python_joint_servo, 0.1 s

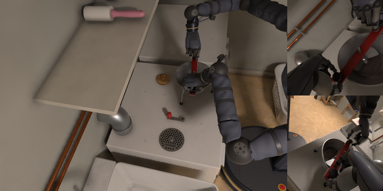R joints 68 63 -63 92 114 -83 -68, 490 -290 1021, 0 0 -100, -8 100 0, 20, tips 15 23 124, 15 72 125, 6 43 74, -10 40 66, -22 39 59. L joints 73 15 -75 104 45 -84 58, 515 -65 1020, 0 -1 -100, -90 43 0, 19, tips 15 -23 125, 15 -71 126, 7 -43 74, -10 -41 65, -21 -39 59. Torso joints 736. Base. Camera 591 599 1915, 15 -57 -81, -99 -7 -13
right.servo_j([1.179, 1.095, -1.099, 1.603, 1.994, -1.453, -1.193])
right.gripper.move(0.020)
right.move_thumb(0.015, 0.023, 0.124)
right.move_index(0.015, 0.072, 0.125)
right.move_middle(0.006, 0.043, 0.074)
right.move_ring(-0.010, 0.040, 0.066)
right.move_little(-0.022, 0.039, 0.059)
left.servo_j([1.272, 0.267, -1.307, 1.817, 0.780, -1.459, 1.004])
left.gripper.move(0.019)
left.move_thumb(0.015, -0.023, 0.125)
left.move_index(0.015, -0.071, 0.126)
left.move_middle(0.007, -0.043, 0.074)
left.move_ring(-0.010, -0.041, 0.065)
left.move_little(-0.021, -0.039, 0.059)
torso.move(0.736)
base.move(0.000, 0.000, 0.000)

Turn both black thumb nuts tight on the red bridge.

right.servo_j([1.222, 0.956, -1.105, 1.452, 2.000, -1.731, -1.534])
right.gripper.move(0.004)
right.move_thumb(0.015, 0.034, 0.124)
right.move_index(0.015, 0.061, 0.125)
right.move_middle(0.007, 0.044, 0.074)
right.move_little(-0.022, 0.040, 0.059)
left.servo_j([1.265, 0.144, -1.317, 1.769, 0.649, -1.750, 1.380])
left.gripper.move(0.009)
left.move_thumb(0.015, -0.027, 0.125)
left.move_index(0.015, -0.065, 0.125)
left.move_ring(-0.010, -0.040, 0.066)
left.move_little(-0.021, -0.039, 0.060)
base.move(0.000, 0.000, -0.001)
